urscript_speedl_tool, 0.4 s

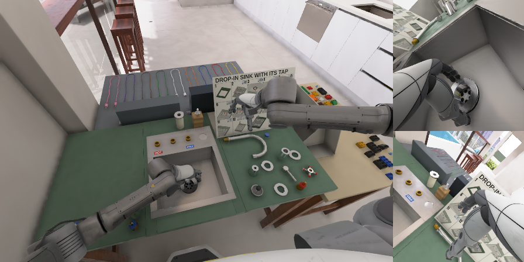R 180 516 494, 0 100 0, -46 0 89, 99, tips 9 -7 134, 24 110 135, 5 105 135, -11 43 71. L -39 809 343, 1 100 -1, -89 1 -46, 91, tips 10 2 133, 26 -104 135, 7 -105 135, -11 -43 71. Base. Head -12 50. Camera 1559, 0 77 64, 100 0 0

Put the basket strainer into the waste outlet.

speedl(in_tool([-0.001, -0.003, -0.002, 0.00, 0.00, -0.02]), a=5) # right
rq_move(12) # right
set_thumb([0.003, 0.014, 0.002]) # right
set_index([-0.001, -0.015, 0.003]) # right
set_middle([-0.001, -0.010, 0.004]) # right
set_ring([0.000, 0.000, 0.000]) # right
speedl(in_tool([0.000, 0.001, -0.010, 0.00, 0.00, 0.00]), a=5) # left
rq_move(32) # left
set_thumb([0.000, 0.000, 0.000]) # left
set_index([0.000, 0.000, 0.000]) # left
set_middle([0.000, 0.000, 0.000]) # left
set_ring([0.000, 0.000, 0.000]) # left
set_base([0.000, 0.000, 0.000])
set_head([0.00, 0.00])
